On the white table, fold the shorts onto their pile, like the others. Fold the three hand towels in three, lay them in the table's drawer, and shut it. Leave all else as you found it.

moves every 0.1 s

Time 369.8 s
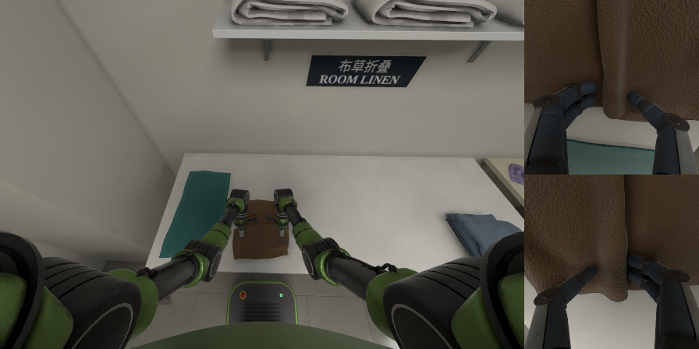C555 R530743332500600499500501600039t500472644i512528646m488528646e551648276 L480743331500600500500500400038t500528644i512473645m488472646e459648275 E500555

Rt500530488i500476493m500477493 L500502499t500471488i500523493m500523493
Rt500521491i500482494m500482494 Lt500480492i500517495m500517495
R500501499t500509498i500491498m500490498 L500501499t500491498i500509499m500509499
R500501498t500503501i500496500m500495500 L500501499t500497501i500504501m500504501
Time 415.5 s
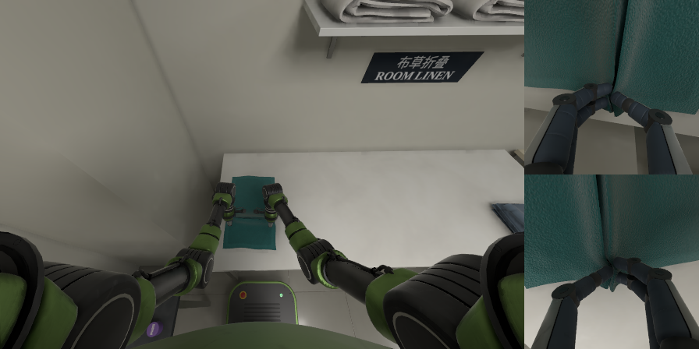C555 R516732342499598520502480598000t500493641i512511645m488510645e548648272 L465732344500598519498519402000t500507641i512492644m488489645e454651267 E500555

R501462518518500500500 L500463517518500501500m500521490
R501464521518500500500 L500464521517500500500
R501465523517500500500t500521488 L500465524517500500500i500518491
R501466524516500500500 L500466525516500500500t500479488
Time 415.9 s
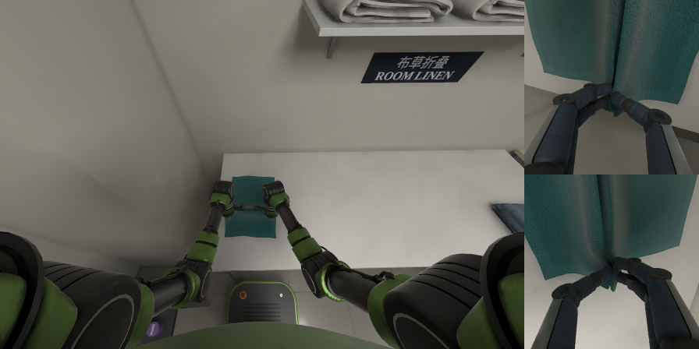C555 R516721349499593538502462593000t500494641i512511645m488510645e551651265 L465721350499593537498537407000t500506641i512492644m488489646e453652260 E500555

R501467526513500500500 L500467526513500501500
R501468527510500500500 L500468527510500501500m500521489
R502469529508500500500 L501468530508500501500
R502470531507500500500 L501470532507500500500
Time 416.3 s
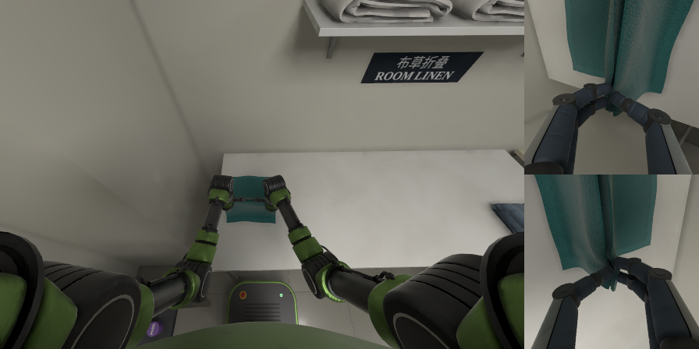C555 R516711358499587549502451587000t500494641i512511646m488510645e551651266 L465711359499588548497548413000t500506641i512492644m488489646e453652262 E500555

R502471533507500500500m500480490 L501471533507500500500
R502472533507500500500 L500473533507500500500
R501473534507500500500 L500473534507500501500
R501474534506500500500 L500475535506499501500
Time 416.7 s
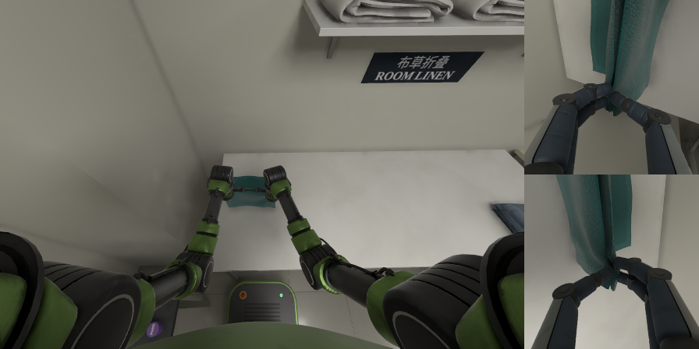C555 R517702368499583555502445583000t500495641i512511646m488510645e549649271 L465702369499584555497555416000t500506641i512492644m488489646e454651267 E500555

R501476536505500500500 L500476536506499501500
R502478537505500500500 L500478537505499500500
R502481536504500500500 L500480536504500500500
R502483532504500500500 L501483533503500500500
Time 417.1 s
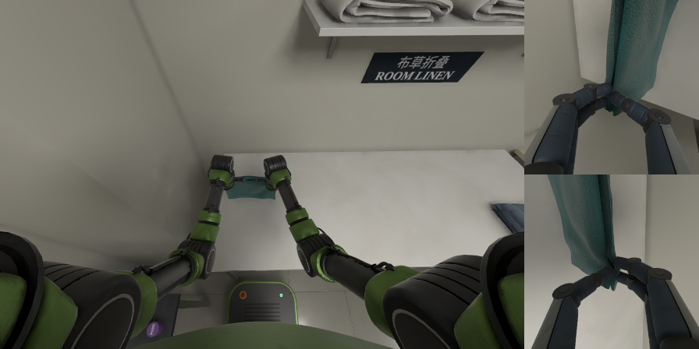C555 R517695379498580559502441580000t500495641i512511646m488510645e547646279 L465695380498581559498559419000t500506641i512492644m488489646e455648276 E500555

R502487526i500479489 L500487526503500500500
R502490519502500500500 L500490519
R501493512 L500494511
hold
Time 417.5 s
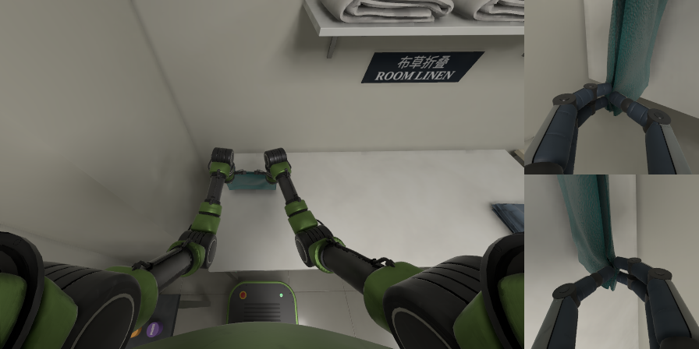C555 R517692386498579561503439579000t500495641i512511646m488510645e546643284 L465692387498579561497561421000t500505641i512492644m488489646e456645281 E500555

hold
hold
L499500500
R501500499
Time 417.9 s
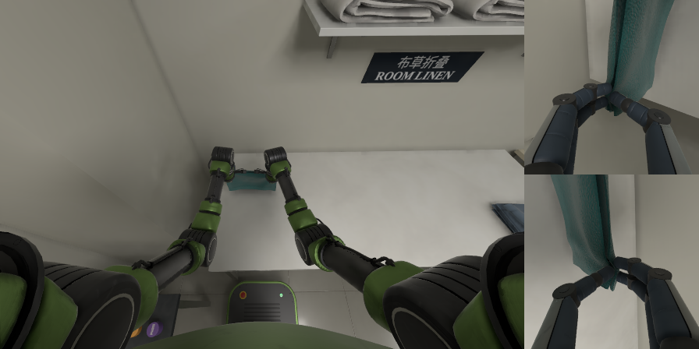C555 R517691387498579561503439579000t500495641i512511646m488510645e546643284 L465692388498579561498561421000t500505641i512492644m488489646e456645282 E500555

hold
hold
hold
hold
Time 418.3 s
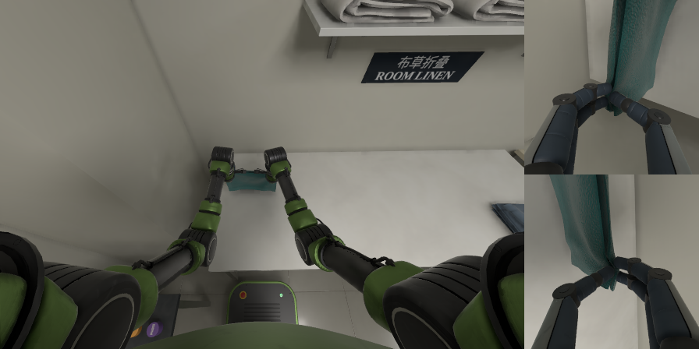C555 R517691387498579561503439579000t500495641i512511646m488510645e546643284 L465692388498579561498561421000t500505641i512492644m488489646e456645282 E500555

hold
hold
hold
hold
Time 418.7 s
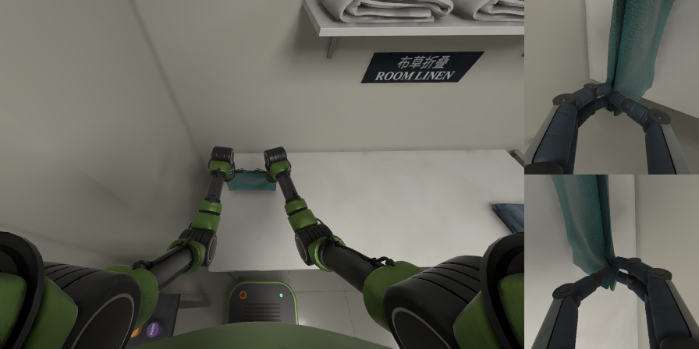C555 R517691387498579561503439579000t500495641i512511646m488510645e546643284 L465692388498579561498561421000t500505641i512492644m488489646e456645282 E500555

hold
hold
hold
hold
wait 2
